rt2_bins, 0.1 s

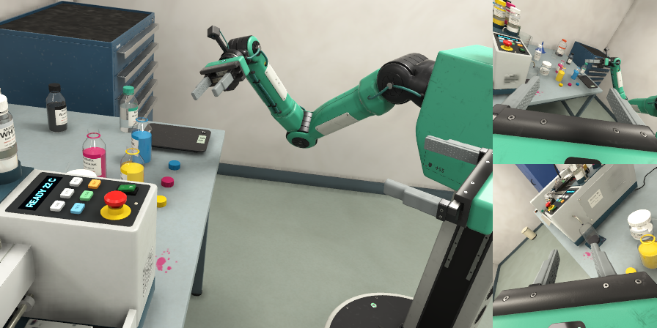R 486 -518 299, 87 39 -30, 26 -88 -39, 52. L 562 37 386, 9 -99 -7, -96 -11 27, 110. Camera 1129 266 650, -64 -62 -46, -73 67 11

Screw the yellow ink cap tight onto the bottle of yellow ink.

0 134 126 117 136 149 121 135 128 128 128 128 128 128 0
